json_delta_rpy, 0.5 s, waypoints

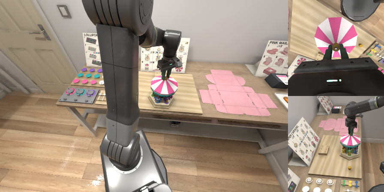R 339 -355 231, 0 0 -100, -8 100 0, 25. Camera -98 -31 685, 59 -24 -77, -38 -92 0

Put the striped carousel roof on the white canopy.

{"arm": {"position": {"x": 0.1, "y": 0.1, "z": -6.5}, "rotation": {"roll": 0.2, "pitch": 0.0, "yaw": -0.1}, "grip": 0.31}}
